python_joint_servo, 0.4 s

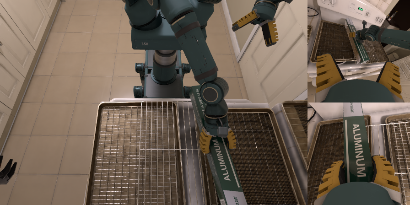R joints -33 66 -12 66 138 -20 52, 746 140 1041, 65 17 -74, 17 -98 -7, 57. L joints 18 -15 -1 141 85 26 71, 440 246 1226, 80 -37 -47, -27 -93 26, 87. Torso joints 168. Camera 929 -70 1665, -49 0 -87, -1 100 0
right.servo_j([-0.573, 1.152, -0.213, 1.153, 2.402, -0.357, 0.905])
right.gripper.move(0.057)
left.servo_j([0.308, -0.259, -0.021, 2.466, 1.484, 0.449, 1.233])
left.gripper.move(0.087)
torso.move(0.168)

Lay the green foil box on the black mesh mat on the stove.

right.servo_j([-0.615, 1.331, -0.108, 0.838, 2.407, -0.534, 0.873])
right.gripper.move(0.047)
left.servo_j([0.308, -0.261, -0.021, 2.467, 1.481, 0.449, 1.237])
